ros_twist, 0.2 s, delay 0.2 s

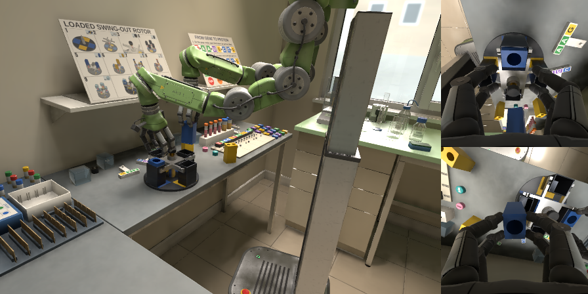R 473 100 214, 0 0 -100, -3 100 0, 33, tips 19 -24 146, 18 25 146, -18 25 146, -18 -24 146. L 507 273 149, -5 -23 -97, 97 -25 1, 58, tips 18 37 146, 18 -37 147, -18 -37 146, -18 36 146. Base. Camera -13 1083 527, 31 -88 -35, -93 -35 7

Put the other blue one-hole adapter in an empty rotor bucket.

right_twist: {linear: {x: -0.002, y: 0.028, z: -0.055}, angular: {x: 0.02, y: 0.01, z: -0.36}}
right_gripper: {position: 0.018}
right_thumb: {thumb_x: 0.000, thumb_y: 0.000, thumb_z: 0.000}
right_index: {index_x: 0.000, index_y: 0.000, index_z: 0.000}
right_middle: {middle_x: 0.000, middle_y: 0.000, middle_z: 0.000}
right_ring: {ring_x: 0.000, ring_y: 0.000, ring_z: 0.000}
left_twist: {linear: {x: 0.000, y: 0.000, z: 0.000}, angular: {x: 0.00, y: 0.00, z: 0.00}}
left_gripper: {position: 0.058}
left_thumb: {thumb_x: 0.000, thumb_y: 0.000, thumb_z: 0.000}
left_index: {index_x: 0.000, index_y: 0.000, index_z: 0.000}
left_middle: {middle_x: 0.000, middle_y: 0.000, middle_z: 0.000}
left_ring: {ring_x: 0.000, ring_y: 0.000, ring_z: 0.000}
cmd_vel: {linear: {x: 0.000, y: 0.000}, angular: {z: 0.00}}
